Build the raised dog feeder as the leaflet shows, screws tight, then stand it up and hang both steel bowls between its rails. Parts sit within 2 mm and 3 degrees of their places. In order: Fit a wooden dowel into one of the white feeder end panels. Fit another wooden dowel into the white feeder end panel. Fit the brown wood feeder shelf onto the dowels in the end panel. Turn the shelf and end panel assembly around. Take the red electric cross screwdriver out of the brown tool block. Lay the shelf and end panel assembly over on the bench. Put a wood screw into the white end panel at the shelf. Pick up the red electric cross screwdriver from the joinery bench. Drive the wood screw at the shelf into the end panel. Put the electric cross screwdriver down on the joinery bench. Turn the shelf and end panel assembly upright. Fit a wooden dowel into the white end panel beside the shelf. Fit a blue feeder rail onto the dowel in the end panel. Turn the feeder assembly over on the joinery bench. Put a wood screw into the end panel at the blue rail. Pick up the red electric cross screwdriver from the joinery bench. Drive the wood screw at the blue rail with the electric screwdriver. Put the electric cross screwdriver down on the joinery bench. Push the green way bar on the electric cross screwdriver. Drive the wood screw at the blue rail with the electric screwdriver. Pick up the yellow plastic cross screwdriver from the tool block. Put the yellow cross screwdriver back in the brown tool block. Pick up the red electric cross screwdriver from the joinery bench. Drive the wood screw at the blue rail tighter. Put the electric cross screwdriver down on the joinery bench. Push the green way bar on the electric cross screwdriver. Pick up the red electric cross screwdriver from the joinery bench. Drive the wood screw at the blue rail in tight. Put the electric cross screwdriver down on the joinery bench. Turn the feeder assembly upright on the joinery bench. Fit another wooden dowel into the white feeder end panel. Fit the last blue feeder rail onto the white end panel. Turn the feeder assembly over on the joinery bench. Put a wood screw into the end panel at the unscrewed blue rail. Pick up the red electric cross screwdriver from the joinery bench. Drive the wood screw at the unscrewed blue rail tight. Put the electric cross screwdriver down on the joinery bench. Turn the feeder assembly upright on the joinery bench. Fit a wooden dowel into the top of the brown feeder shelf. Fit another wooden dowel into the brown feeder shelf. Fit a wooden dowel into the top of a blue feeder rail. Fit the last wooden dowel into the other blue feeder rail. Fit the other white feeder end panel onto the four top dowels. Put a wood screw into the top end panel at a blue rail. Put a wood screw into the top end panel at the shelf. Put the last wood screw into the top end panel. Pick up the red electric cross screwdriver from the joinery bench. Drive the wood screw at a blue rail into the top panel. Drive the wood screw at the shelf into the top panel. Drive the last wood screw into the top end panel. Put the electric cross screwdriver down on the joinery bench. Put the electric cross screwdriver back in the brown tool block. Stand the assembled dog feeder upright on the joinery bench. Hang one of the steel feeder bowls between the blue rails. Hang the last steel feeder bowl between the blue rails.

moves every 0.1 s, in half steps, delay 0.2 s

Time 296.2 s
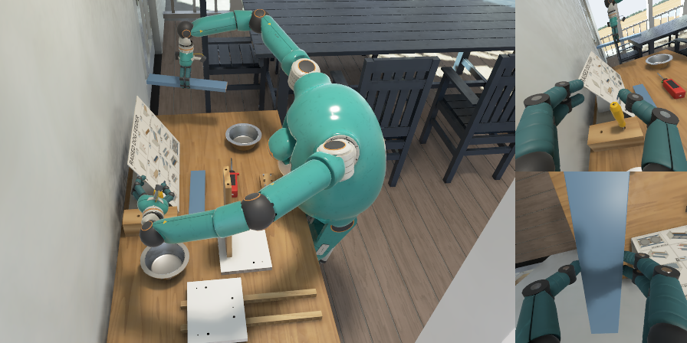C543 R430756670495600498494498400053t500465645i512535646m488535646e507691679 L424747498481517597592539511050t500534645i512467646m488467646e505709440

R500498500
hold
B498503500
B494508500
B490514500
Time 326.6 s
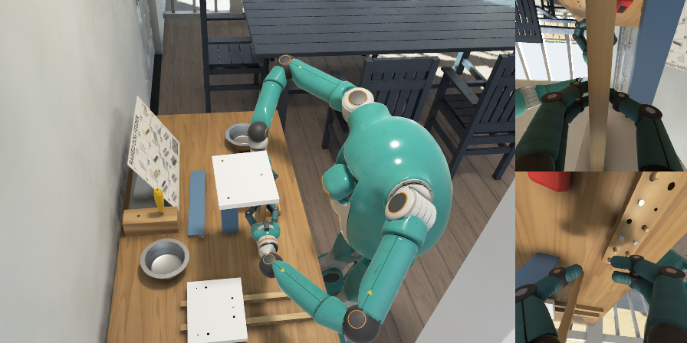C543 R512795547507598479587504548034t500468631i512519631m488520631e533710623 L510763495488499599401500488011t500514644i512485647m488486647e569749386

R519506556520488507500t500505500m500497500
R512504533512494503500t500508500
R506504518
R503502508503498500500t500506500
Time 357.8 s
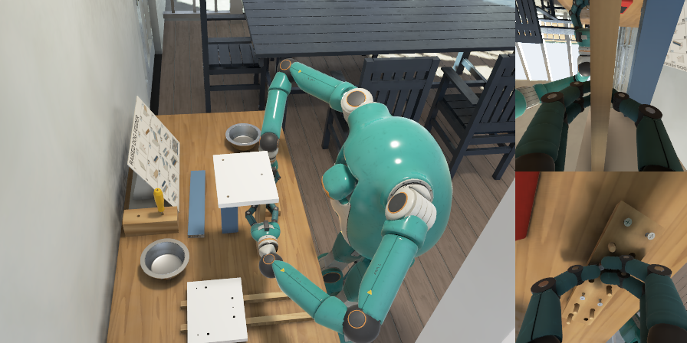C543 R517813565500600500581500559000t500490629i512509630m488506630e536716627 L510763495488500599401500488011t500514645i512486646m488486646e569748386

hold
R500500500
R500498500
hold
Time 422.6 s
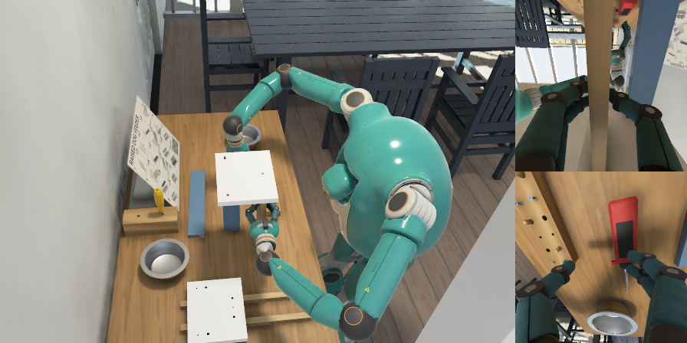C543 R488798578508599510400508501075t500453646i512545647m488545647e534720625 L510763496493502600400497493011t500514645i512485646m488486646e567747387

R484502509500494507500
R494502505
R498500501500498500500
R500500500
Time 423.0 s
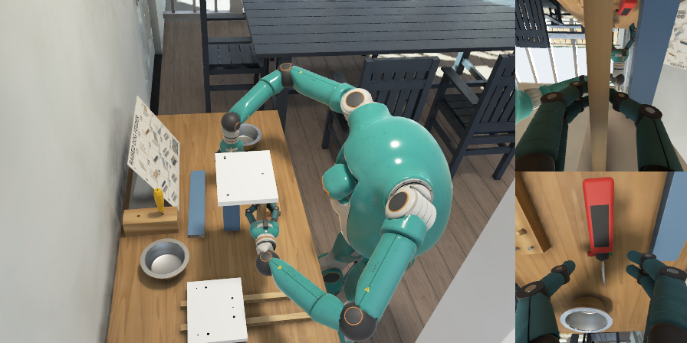C543 R482799582500599510400500493075t500453646i512545647m488545647e535719625 L510763496493502600400497493011t500514645i512485646m488486646e567747387

hold
hold
hold
R500504500497494500500t500499500i500502500m500502500
R500506500497486500500
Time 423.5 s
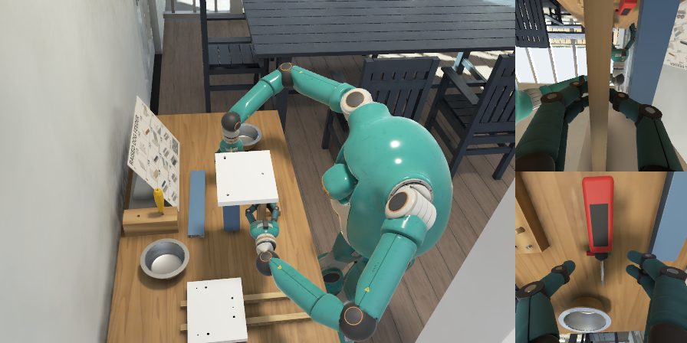C543 R482799582499599510400500492075t500453646i512545647m488545647e535719626 L510763496493502600400497493011t500514645i512485646m488486646e567747387

R502512499494476499500
R502518499490466497500t500499500
R502520499490460497500
R502522499490460497500 Lt500466479i500534479
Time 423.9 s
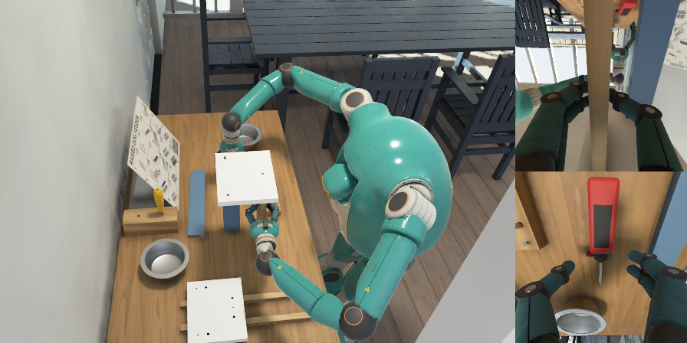C543 R482800582499600508402500482077t500453646i512547647m488547647e535720626 L510763496493502600400497493011t500514645i512485646m488486646e567747387

R500528500493470498500
R500532500496482498500
R500534497497492500500
R499534498
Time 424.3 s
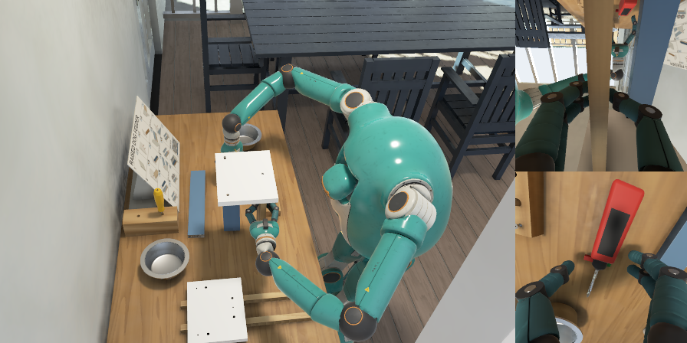C543 R482805582500600501410500456078t500452646i512547647m488547647e537722627 L510763496493502600400497493011t500514645i512485646m488486646e567747387

R498526501
R501516502
R500508500
R499504498
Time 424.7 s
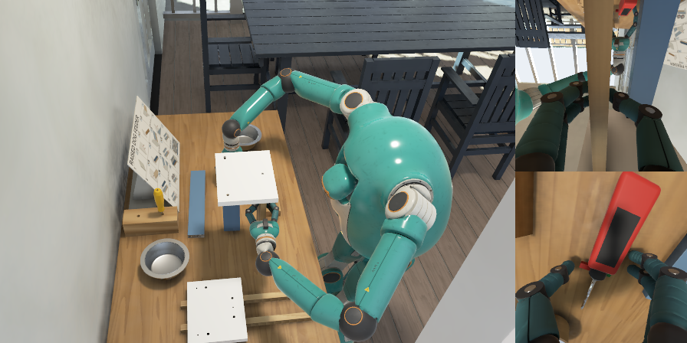C543 R482812581500600500412500453078t500452646i512547647m488547647e536726626 L510763496493502600400497493011t500514645i512485646m488486646e567747387

hold
hold
hold
R500500500t500508500i500492500m500492500
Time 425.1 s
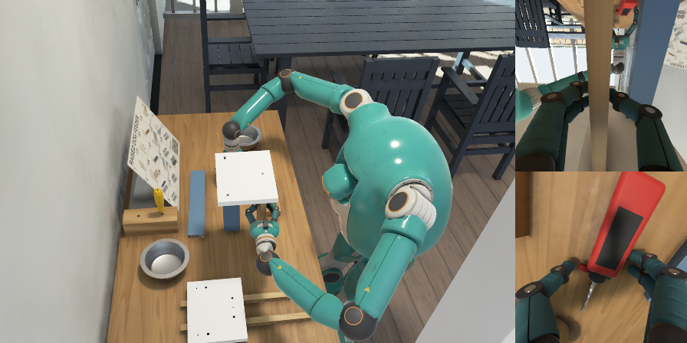C543 R482813581500600500412500453078t500452646i512547647m488547647e536726626 L510763496493502600400497493011t500514645i512485646m488486646e567747387

Rt500512500i500488500m500489500
Rt500511500i500488500m500489500
Rt500511500i500488500m500488500
Rt500500499i500499500m500492500
Rt500504499i500496499m500498499
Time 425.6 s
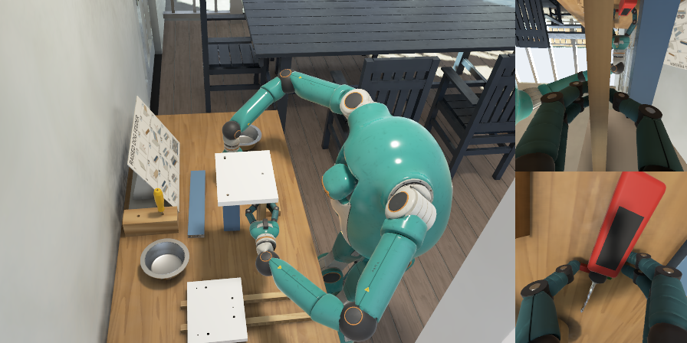C543 R482813581500600500412500453059t500461646i512538647m488536647e536726626 L510763496493502600400497493011t500514645i512485646m488486646e567747387

R500500500500498500500t500509498i500492498m500498498
Rt500514498i500489498m500496498
Ri500489498
Rt500512498i500484498m500493499
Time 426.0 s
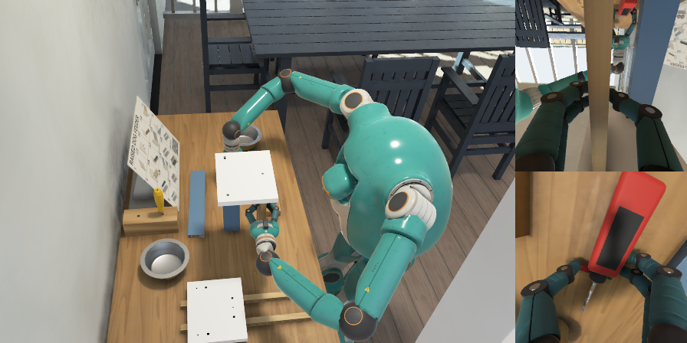C543 R483813581500600500412500453054t500463645i512538647m488531646e536726626 L510763496493502600400497493011t500514645i512485646m488486646e567747387

Rt500511498i500486498m500493499
Ri500485498m500494500
Rt500511498m500494500
Rt500506499i500493499m500497500
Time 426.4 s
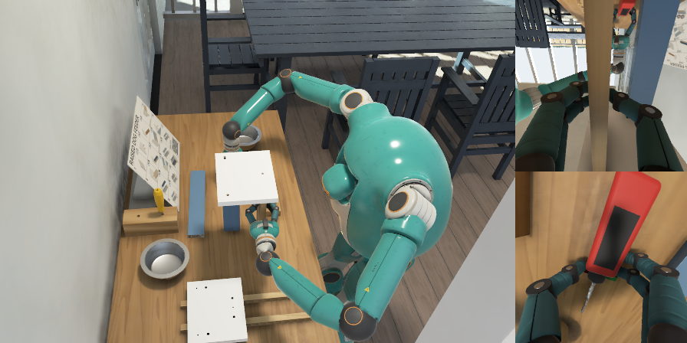C543 R482813581500600500412500453042t500470645i512534647m488525645e536726626 L510763496493502600400497493011t500514645i512485646m488486646e567747387

Rt500500499i500500499m500500499
Rt500498500i500502500m500502500
Rt500497500i500503500m500503500
Rt500496500i500503500m500504500
Rt500492500i500507500m500511500
Rt500490501i500507500m500513501
Ri500504500m500511501
Ri500501500
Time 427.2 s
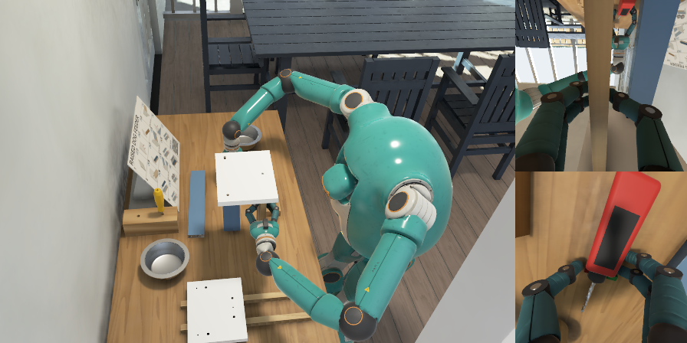C543 R483813581500600500412500453056t500463645i512540647m488533645e536726626 L510763496493502600400497493011t500514645i512485646m488486646e567747387

Rm500503500
hold
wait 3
R499500496503506500500
R501500487506514501500
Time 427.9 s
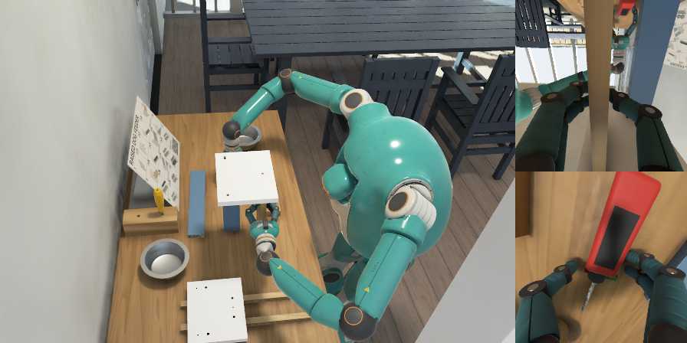C543 R483813581500600500412500453068t500457646i512542647m488542646e536726626 L510763496493502600400497493011t500514645i512485646m488486646e567747387

R502500479510522503500
R503500473514532505500
R502500469515536504500
R500500470515536504500
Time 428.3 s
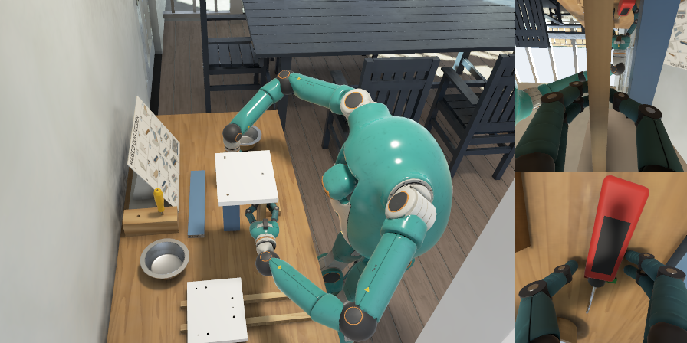C543 R483813578499600506405501468068t500457646i512542647m488542646e534727623 L510763496493502600400497493011t500514645i512485646m488486646e567747387

R501500474514532505500e476502471
R501500482510522503500
R499498488506514501500
hold
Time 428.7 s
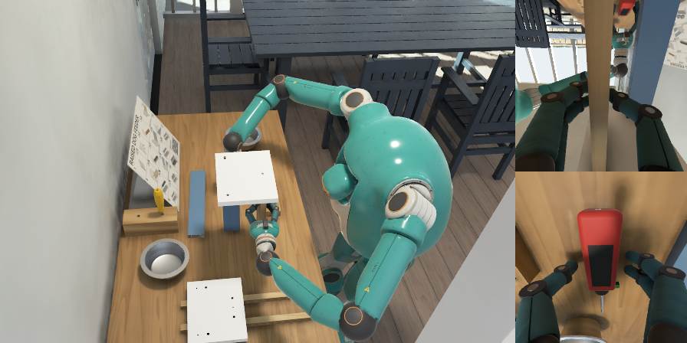C543 R483813573498599515401500489068t500457646i512542647m488542646e530728618 L510763496493502600400497493011t500514645i512485646m488486646e567747387

R500500500
hold
hold
hold
Rt500505500i500495500m500495500
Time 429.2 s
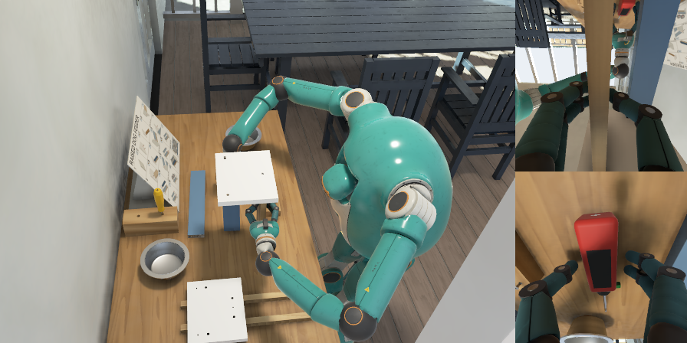C543 R483813572499599517400500493068t500457646i512542647m488542646e528729616 L510763496493502600400497493011t500514645i512485646m488486646e567747387

hold
Rt500505500i500495500m500495500
Rt500505500i500495500m500495500
Rt500505500i500495500m500495500
Rt500505500i500495500m500495500
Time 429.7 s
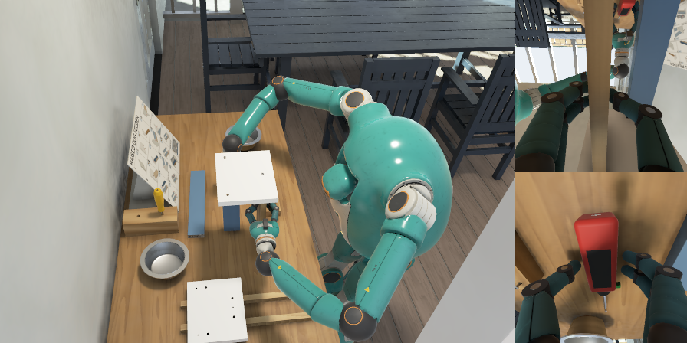C543 R483813572499599517400500493058t500462646i512538647m488537646e528729616 L510763496493502600400497493011t500514645i512485646m488486646e567747387

Rt500506500i500495500m500495500
Rt500505500i500495500m500495500
Rt500506500i500495500m500495500
Rt500506500i500495500m500495500 Lt500466480i500534478
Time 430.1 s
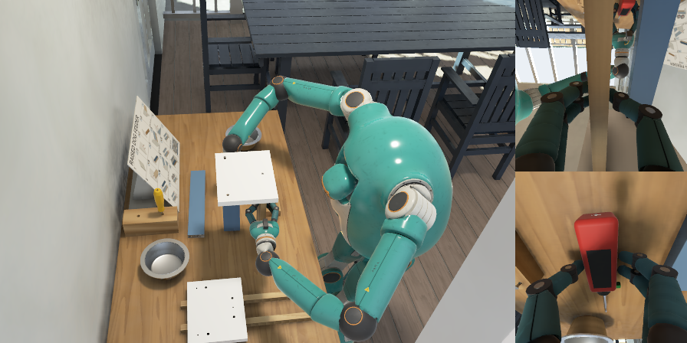C543 R483813572499599517400500493046t500468646i512532647m488531646e528729616 L510763496493502600400497493011t500514645i512485646m488486646e567747387

Rt500501500i500495500m500495500
Ri500495500m500501500
Rt500510498i500494499m500495499
Rt500526491i500484495m500483495
Rt500538482i500473490m500472490
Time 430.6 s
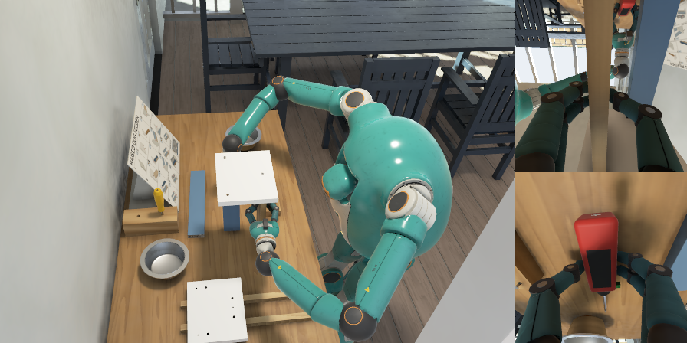C543 R483813572499599517400500493038t500472646i512527647m488528647e528729616 L510763496493502600400497493011t500514645i512485646m488486646e567747387

Rt500540478i500470487m500469488
Ri500469487m500468488
Ri500468487
Rt500538480
Rm500468487
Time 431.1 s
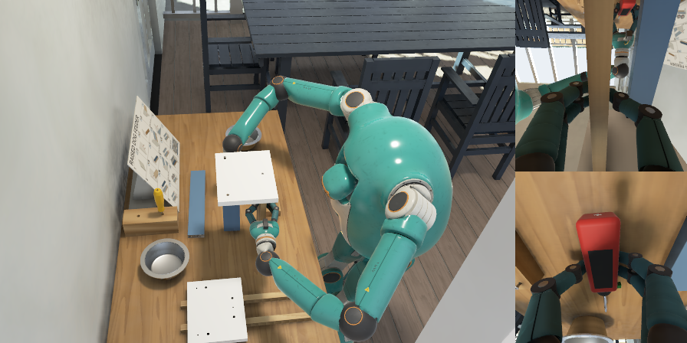C543 R483813572499599517400500493035t500475645i512527647m488527646e528729617 L510763496493502600400497493011t500514645i512485646m488486646e567747387

hold
R499490498
R499470498
R498438494496500501500
R497406485487502499500
R494388475476506501500
R493386463464508502500
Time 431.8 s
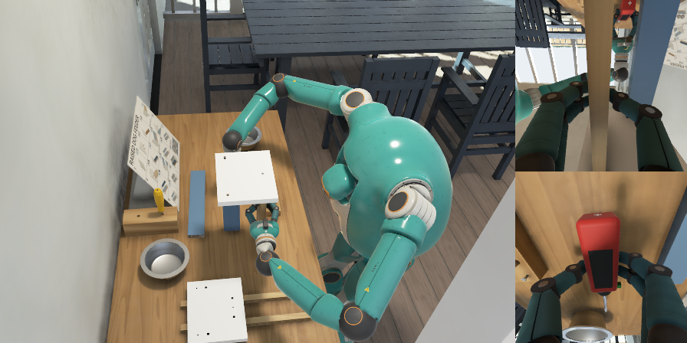C543 R483806571499599516400500493035t500475645i512527647m488527646e529725618 L510763496493502600400497493011t500514645i512485646m488486646e567747387

R490386453456510500500
R491386450454510499500
R491384450453510500500
R491386450454508502500
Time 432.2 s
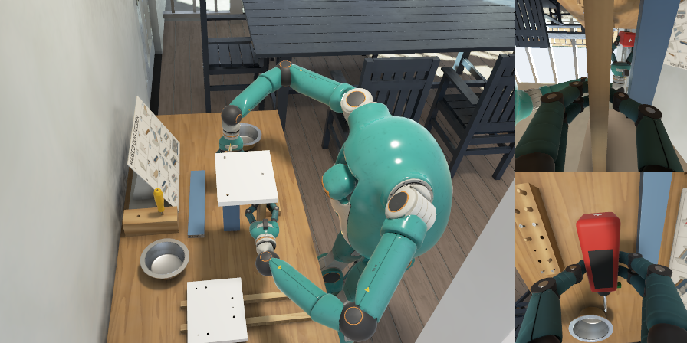C543 R482782564498600492400498498035t500475645i512527647m488527646e533716624 L510763496493502600400497493011t500514645i512485646m488486646e567747387

R492388449457506502500
R497386448457502502500
R499386448457500502500e505480504
R499388448460498502500
